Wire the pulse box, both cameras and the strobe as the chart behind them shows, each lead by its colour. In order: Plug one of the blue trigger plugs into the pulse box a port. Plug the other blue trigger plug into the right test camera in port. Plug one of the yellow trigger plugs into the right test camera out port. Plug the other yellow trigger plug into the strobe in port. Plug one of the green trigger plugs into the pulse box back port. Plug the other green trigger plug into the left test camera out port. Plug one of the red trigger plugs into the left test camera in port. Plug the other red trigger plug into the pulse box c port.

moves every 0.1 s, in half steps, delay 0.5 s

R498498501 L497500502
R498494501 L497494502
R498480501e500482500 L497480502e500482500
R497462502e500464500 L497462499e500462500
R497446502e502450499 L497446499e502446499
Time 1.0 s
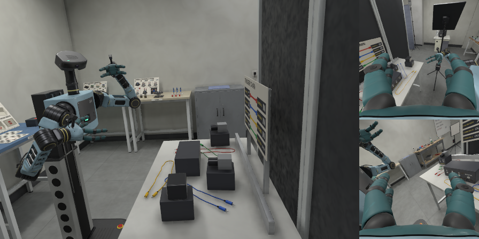C515 R397574509554507584576539448111t519434631i519566631m481566631r481434631e317616498 L400517603528507404404504473112t519566631i519434631m481434631r481566631e403578691

R496438501e502446496 L496438501e502440499
R498438501e502444496 L497438502e502440499
R498440501e501444497 L497440502e500442500
R498448501e498446501 L497450502e498450501
R497462502e496454508 L497464502e496466501
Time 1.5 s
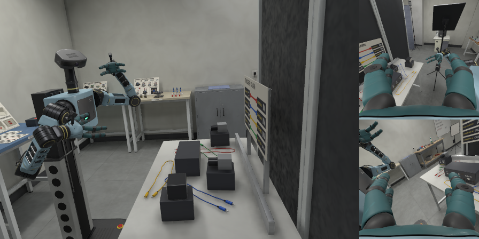C515 R397570509554507584576539448111t519434631i519566631m481566631r481434631e317613497 L400513603528507404404504473112t519566631i519434631m481434631r481566631e403575691

hold
hold
L498498501
hold
hold
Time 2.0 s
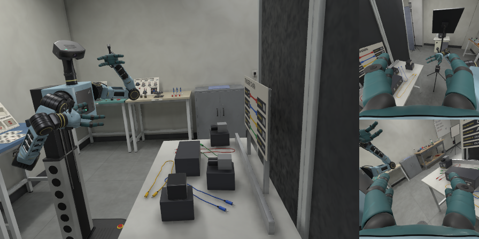C515 R397557509554507584576539448111t519434631i519566631m481566631r481434631e318601497 L400501603528508404404504473112t519566631i519434631m481434631r481566631e404562691

hold
B501499501
B506494506
B514485513
B522476521
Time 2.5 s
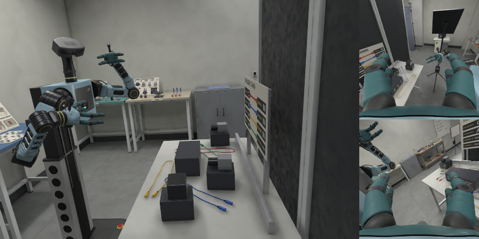C515 R397556509554507584576539448111t519434631i519566631m481566631r481434631e317598498 L400499603528507404404504473112t519566631i519434631m481434631r481566631e403560691

B529469528
B536462534
R504502495 B541457539
B545454542
B547453544
B547452544
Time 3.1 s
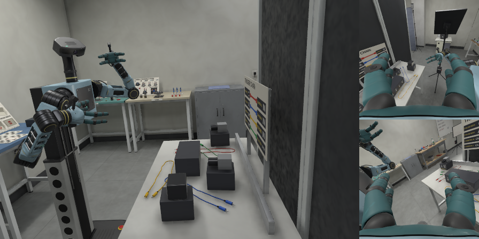C515 R403555507551507586578538450111t519434631i519566631m481566631r481434631e325598491 L403499602531507405405504469112t519566631i519434631m481434631r481566631e405560687

B545454542
B542457539
B537461536
B531467530
B524474523
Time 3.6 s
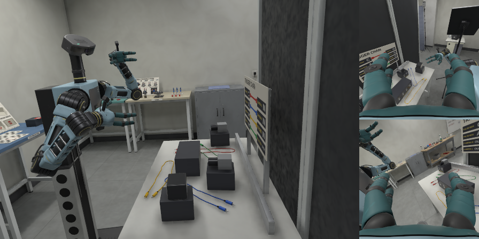C515 R437556494538507592584539462111t519434631i519566631m481566631r481434631e361598469 L423499587544507411410504456112t519566631i519434631m481434631r481566631e411560674

B517482516
B508491508
hold
hold
hold
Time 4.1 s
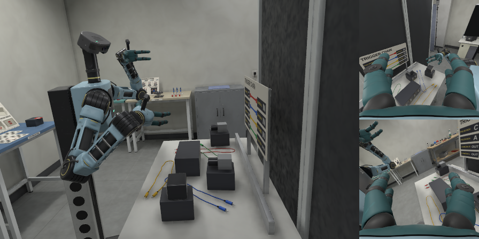C515 R471556487525507597588539474111t519434631i519566631m481566631r481434631e398598452 L445499578556508418417504444112t519566631i519434631m481434631r481566631e419560663

hold
hold
hold
hold
hold
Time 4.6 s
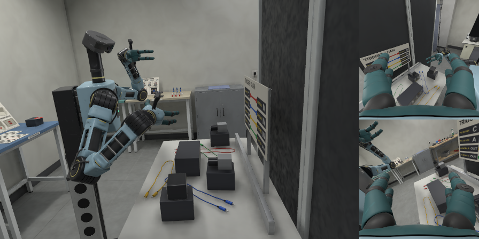C515 R477556487522507597589539477111t519434631i519566631m481566631r481434631e406598449 L448499577559507419419504442112t519566631i519434631m481434631r481566631e421560660

hold
hold
hold
E504503
E523516
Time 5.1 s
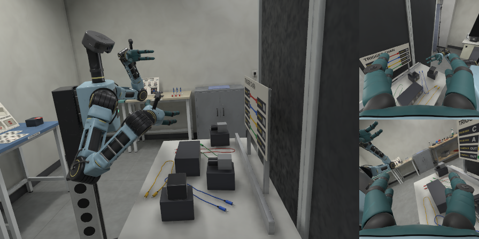C515 R478556487522507597589539477111t519434631i519566631m481566631r481434631e406598449 L449499577558508419419504442112t519566631i519434631m481434631r481566631e422560660

E552535
E578551
E586557
E571547
hold
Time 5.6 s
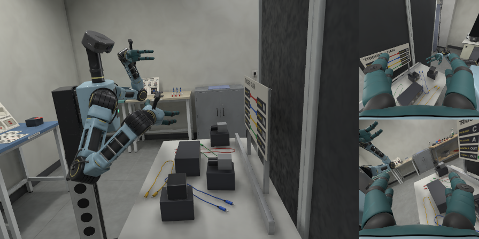C515 R478556487522507597589539477111t519434631i519566631m481566631r481434631e406598449 L449499577558507419419504442112t519566631i519434631m481434631r481566631e422560660

hold
hold
hold
hold
hold
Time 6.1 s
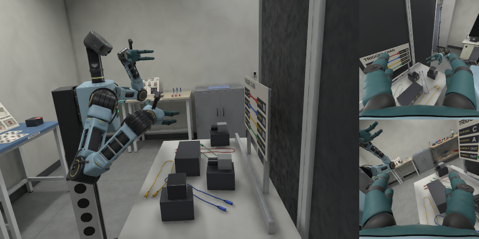C515 R477556487522507597589539477111t519434631i519566631m481566631r481434631e406598449 L448499577558507419419504442112t519566631i519434631m481434631r481566631e422560660

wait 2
R497496504504498503500
R498492510507492505500
R501488518514486513500
R505482527521480520500
R508478536525474529500
R509472542530468538500
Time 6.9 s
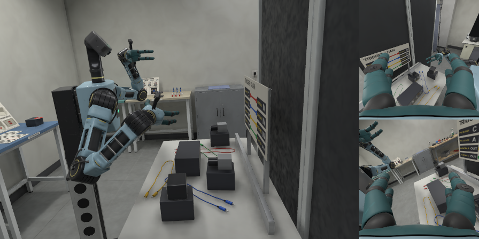C515 R477556487522507597589539477111t519434631i519566631m481566631r481434631e406598449 L448499577559507419419504442112t519566631i519434631m481434631r481566631e422560660

R510470546532462546500
R513468551534456557500
R519470554532450569500
R527474556530446581500
R536480557524442592500
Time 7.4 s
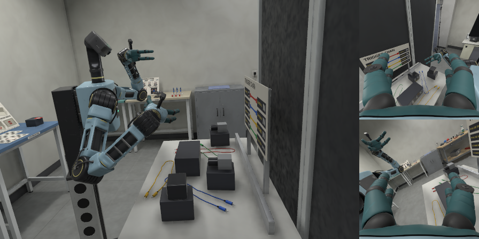C515 R478553491511498599586551491111t519434631i519566631m481566631r481434631e410597447 L448499577559507419419504442112t519566631i519434631m481434631r481566631e422560660

R548492559518440603500e566470481
R560508562510440614500e565460477
R572528562502444624500e559454476
R583554560494448635500e555450475
R592584551487454642500e549444474
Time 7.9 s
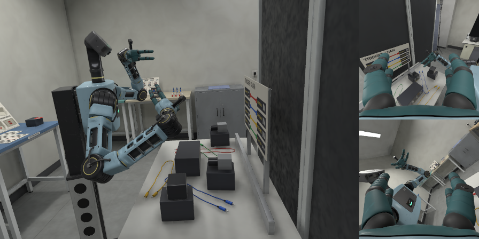C515 R482546502484472595552579532111t519434631i519566631m481566631r481434631e422595444 L448499577559507419419504442112t519566631i519434631m481434631r481566631e422560660

R601616536481464649500e544436471
R608648511477476652500e536430470
R611676479474492656500e530424469
R622696441471514659500e524418468
R641694405466542658500e520412469
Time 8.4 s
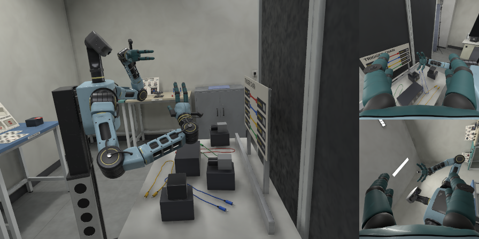C515 R495548515480447582459581542111t519434631i519566631m481566631r481434631e436587440 L448499577559507419419504441112t519566631i519434631m481434631r481566631e422560660

R650658391463564640500e515416474
R639606395463574613500e508424479
R612560410466574589500e505438485
R584536419466570575500
R562534418470568568500t502487496
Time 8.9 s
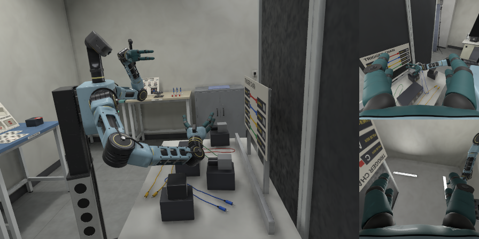C515 R520580517523460589403497524111t519434631i519566631m481566631r481434631e445573434 L448499577559507419419504442112t519566631i519434631m481434631r481566631e422560660

R541528410475566561500t502484494
R522506411480564553500t502490496
R495494416479560549500t501499499
R473486422480556545500t501502501
R462484430480552541500
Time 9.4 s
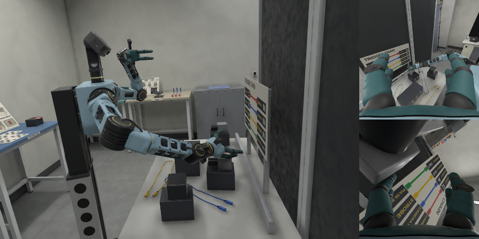C515 R548602497572521566454444568103t516446635i519566631m481566631r481434631e447557430 L447499578559507419419504442112t519566631i519434631m481434631r481566631e421560660

R457484433483548538500
R456486439484544534500
R455486445485538528500t500501500
R456484453488532524500
R460484464489526518500
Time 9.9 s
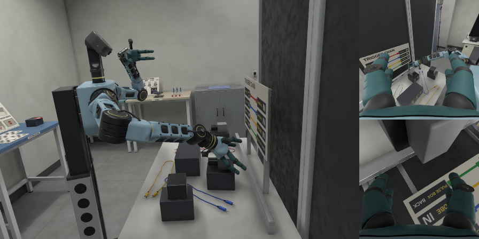C515 R552607477576560524513450585111t519432630i519566631m481566631r481434631e446551428 L448499576558508419419504442112t519566631i519434631m481434631r481566631e422560660

R466484474491520515500
R477488484494514511500
R485492491497508508500
R492496497497504504500
hold
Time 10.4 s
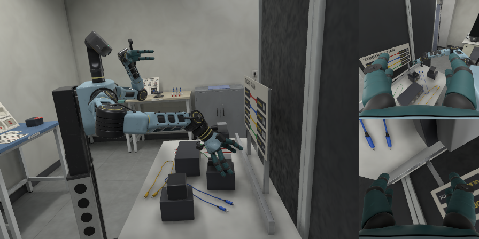C515 R543605463562578494550467580111t519434631i519566631m481566631r481434631e444547427 L449499576558507419419504442112t519566631i519434631m481434631r481566631e422560660

hold
hold
hold
hold
R495498503
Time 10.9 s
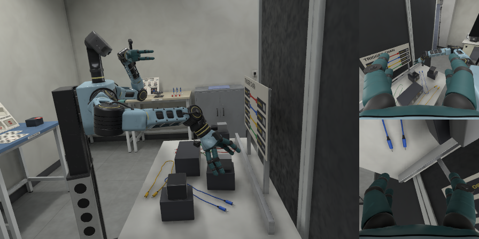C515 R538603458555582484560474576111t519434631i519566631m481566631r481434631e443546427 L448499577559507419419504442112t519566631i519434631m481434631r481566631e422560660

hold
hold
hold
hold
hold
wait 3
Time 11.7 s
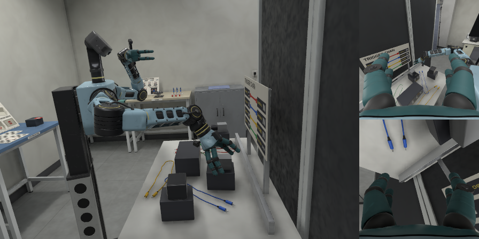C515 R538603459555582484560475576111t519434631i519566631m481566631r481434631e443546427 L448499577559507419419504442112t519566631i519434631m481434631r481566631e422560660

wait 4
R498514500t500503500i500496500m500496500r500503500
R498534500t500513500i500488500m500488500r500512500
R496564501504500511500i500488500m500488500
R496584501508500526500t500512500i500489500m500489500r500511500
R496588501513500543500t500512499i500489500m500489500r500511500
R494582499514500555500t500512493i500489498m500489498r500511499
R494574501517500564500t500513487i500489493m500489493r500511494
R493572503519500564500t500516483i500488487m500488487r500511488
R493576507517500554500t500513486i500484483m500484483r500516482
R495578505512500537500t500510490i500486485m500486485r500514484
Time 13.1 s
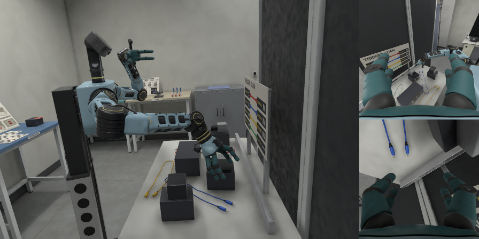C515 R537612459550585486562477575090t519447631i519554631m481554631r481446631e446549428 L448499577559507419419504442112t519566631i519434631m481434631r481566631e422560660

R495568503505500519500t500509495i500490489m500490489r500511488
R496552501t500510498i500492493m500492493r500509493
R496530501t500509499i500492496m500492496r500509496
Ri500490498m500490498r500510498
Rt500504498i500496497m500495497r500504497
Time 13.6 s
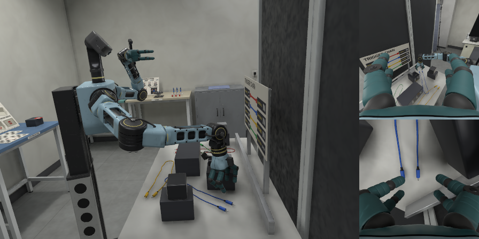C515 R536630459509600498568496573049t519470614i519536621m481536621r481463622e458563438 L449499577559508419419504442112t519566631i519434631m481434631r481566631e422560660

R498500500500500500500t500501500i500496500m500496500r500504500
Rt500503499i500496498m500496498r500504498
Rt500506497i500491496m500491496r500509496
Rt500501500i500499500m500499500r500501500
Rt500497501i500501502m500501502r500499502
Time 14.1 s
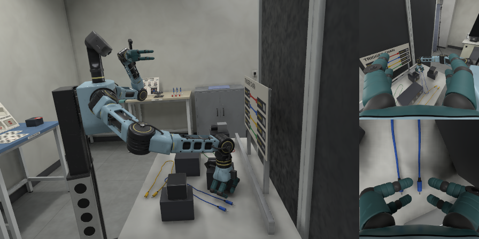C515 R535641459500600500568500573021t519483609i519521609m481521609r481479609e462568444 L448499577559507419419504442112t519566631i519434631m481434631r481566631e422560660

hold
Rt500497501
hold
R498500502
R493514507500498500500
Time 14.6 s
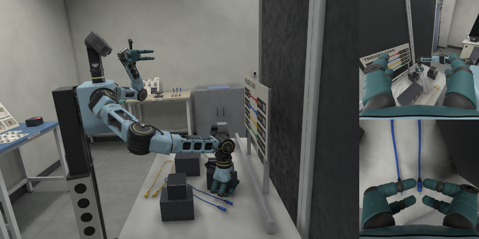C515 R535641459500600500568500573008t519488607i519513606m481513606r481487606e462568444 L448499577559507419419504442112t519566631i519434631m481434631r481566631e422560660

R490534510
R490542510
R493540507500498498500
R495530503
R498520502
hold
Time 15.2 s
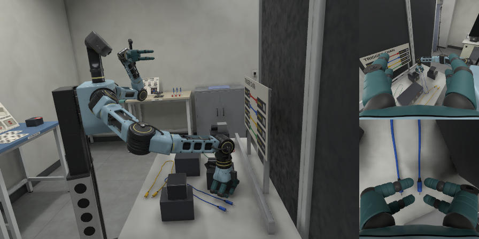C515 R535642459500600500568500574016t519484609i519516609m481516609r481484609e462569444 L448499577559507419419504442112t519566631i519434631m481434631r481566631e422560660

R498502500
hold
hold
hold
R498500502
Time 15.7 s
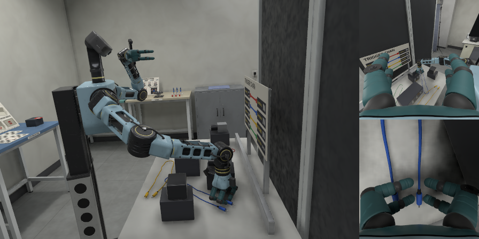C515 R534650461500600500567500575016t519484609i519516609m481516609r481484609e462572446 L448499577559507419419504442112t519566631i519434631m481434631r481566631e422560660

R498502502
R498504502
R498504500
R498498500
Rt500500501
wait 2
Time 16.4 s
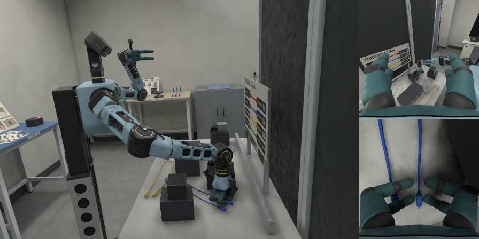C515 R534651461500600500567500575016t519484609i519516609m481516609r481484609e462572446 L448499577559507419419504442112t519566631i519434631m481434631r481566631e422560660

hold
hold
R498498502t500503500i500497500m500497500r500503500
R498496502t500505500i500495500m500495500r500505500
Rt500505500
Rt500505500i500495500m500495500r500505500
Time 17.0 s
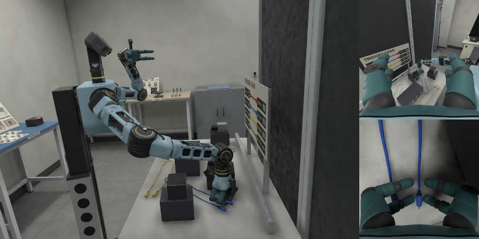C515 R534650461500600500567500575015t519484609i519516609m481516609r481484609e462572446 L448499577558507419419504442112t519566631i519434631m481434631r481566631e422560660

Rt500505500i500495500m500501500r500499500
Rt500505500i500495500m500501500r500499500
Rt500505500i500495500
Rt500505500i500495500
Rt500506500i500495500
Rt500502499i500496499
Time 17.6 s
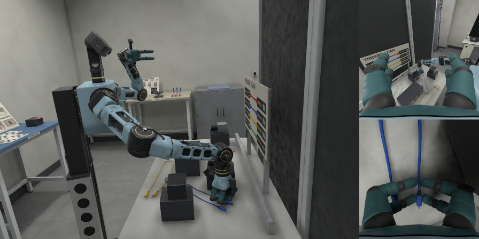C515 R534650461500600500567500575004t519490609i519511609m481512609r481488610e462572446 L448499577559507419419504442112t519566631i519434631m481434631r481566631e422560660

Rt500505495i500493494m500494496r500507496
Rt500509491i500486488m500487491r500513491
Rt500513488i500481482m500482486r500518486
Rt500512489i500483484m500485488r500515488
Rt500510491i500485487m500488491r500512491
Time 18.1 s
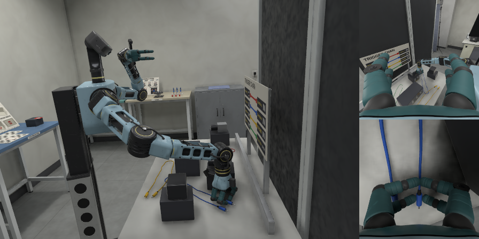C515 R534650461500600500567500575000t519495611i519508611m481513609r481487610e462572446 L448499577559507419419504442112t519566631i519434631m481434631r481566631e422560660

hold
Rt500511490i500484486m500487490r500513490
hold
Ri500483485m500486489r500514489
Rt500512489i500483484
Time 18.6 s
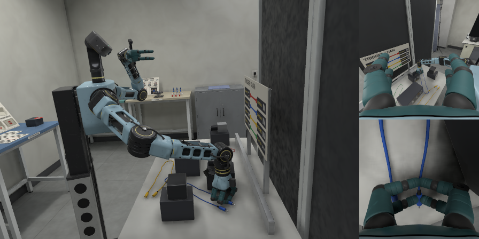C515 R534650461500600500567500575000t519495610i519507610m481509607r481491607e462572446 L448499577559507419419504442112t519566631i519434631m481434631r481566631e422560660

Ri500482484m500485488r500514488
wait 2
R498494500
R496484499
R496466499
R494448501
R487424504
R476404508498496498500
R458392519494490487500
R439390534490482474500
R421404555488476463500
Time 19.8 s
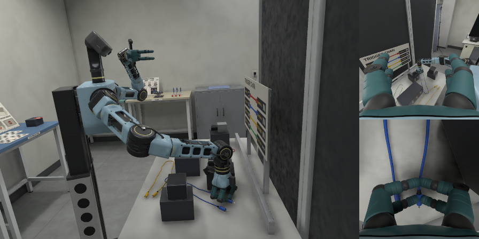C515 R534647460501600500567500574000t519495610i519507610m481509608r481491608e462571445 L449499577558507419419504442112t519566631i519434631m481434631r481566631e422560660

R410422573488474455500
R405444589488472453500
R403460600492472456500
R403470609499472473500
R403478611503472492500
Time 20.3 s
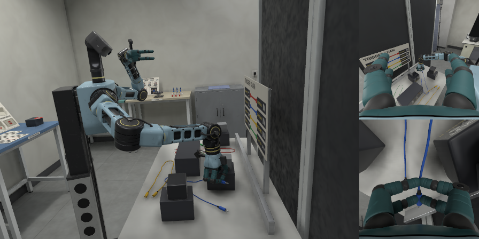C515 R527626464511599496561496579000t519495610i519507610m481509608r481491608e454561435 L449499576558507419419504442112t519566631i519434631m481434631r481566631e422560660

R405484611506474511500
R409490612506476523500
R412494614507476530500
R414500617505476531500e566588550
R416506619503478529500
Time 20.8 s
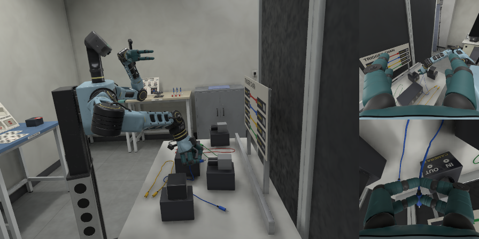C515 R508615484541591495542486590000t519495610i519507610m481509608r481491608e442546427 L448499577558507419419504442112t519566631i519434631m481434631r481566631e422560660

R419510622502478525500
R421516622503478519500
R425520623501480514500
R429526623503482509500
R433532626503482507500
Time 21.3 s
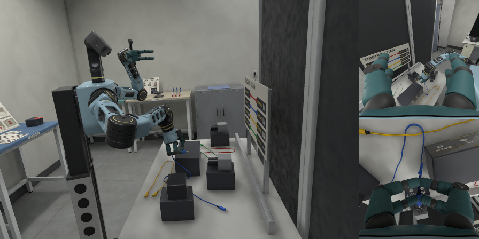C515 R489614508525597504528489595000t519495610i519507610m481509608r481491608e450557431 L448499577559507419419504442112t519566631i519434631m481434631r481566631e422560660

R441540628505486507500
R449546627503490509500
R461554625494494511500
R477562620487498514500
R502568602485498514500
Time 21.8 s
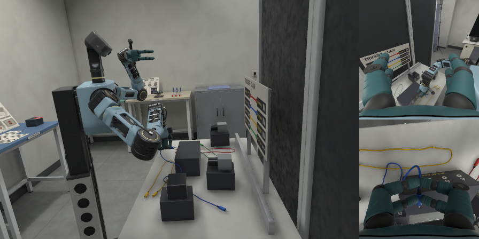C515 R473618534513599508515490598000t519495610i519507610m481509608r481491608e464578453 L448499577559508419419504442112t519566631i519434631m481434631r481566631e422560660

R525568576490500512500
R541556544495500507500
R544538518
R532520502
hold
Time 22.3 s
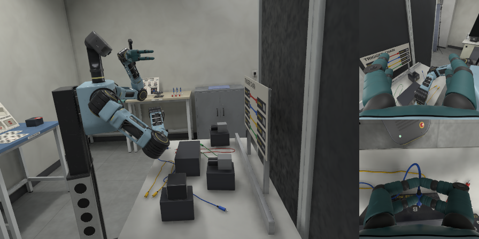C515 R464630561504600504509496600000t519495610i519507610m481509608r481491608e469590482 L448499577559507419419504442112t519566631i519434631m481434631r481566631e422560660

hold
hold
hold
R498500498
hold
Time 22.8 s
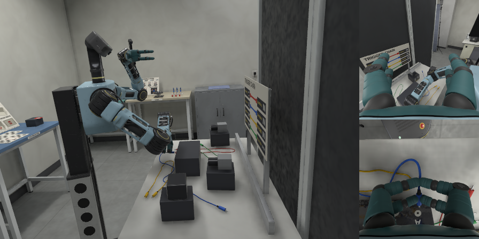C515 R471639569499600499509501600000t519495610i519507610m481509608r481491608e469591494 L448499577559507419419504442112t519566631i519434631m481434631r481566631e422560660

R499500496
R499502494
hold
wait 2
R507496497502502502500
R515492497501502506500
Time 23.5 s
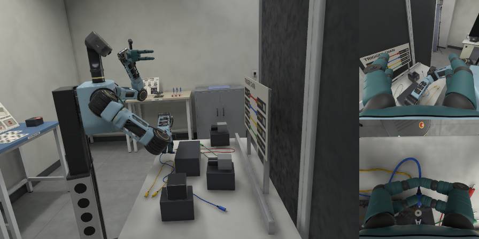C515 R472640569500600500509500600000t519495610i519507610m481509608r481491608e469591493 L448499577559507419419504442112t519566631i519434631m481434631r481566631e422560660

R519492495
R517496495
R515498495
R515498497
hold
hold
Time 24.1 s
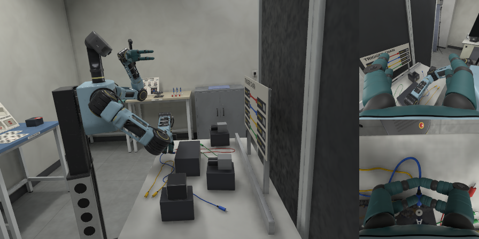C515 R473639569498600500510500600000t519495610i519507610m481509608r481491608e469590492 L448499577559507419419504442112t519566631i519434631m481434631r481566631e422560660

hold
hold
hold
R507502495
R515502495
